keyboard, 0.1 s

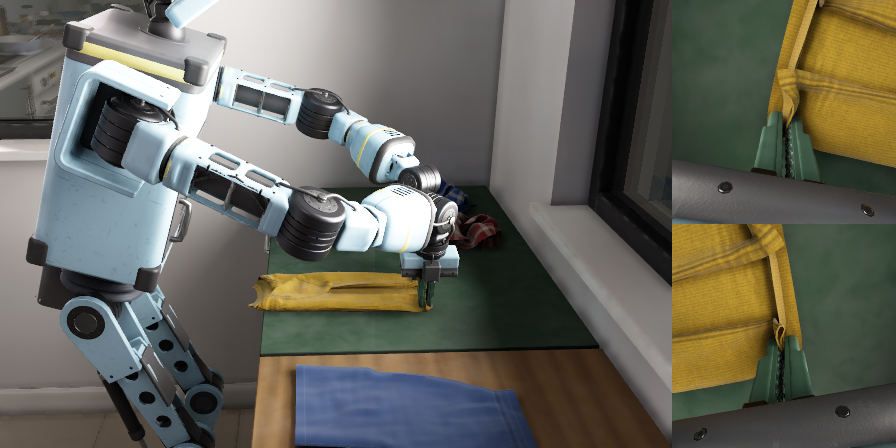R 184 715 1332, -2 99 14, 100 1 4, 4. L 181 716 1457, 1 99 -14, -100 0 -5, 5. Base. Camera 1533, 0 38 93, 100 0 0

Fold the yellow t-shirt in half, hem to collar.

R> a1
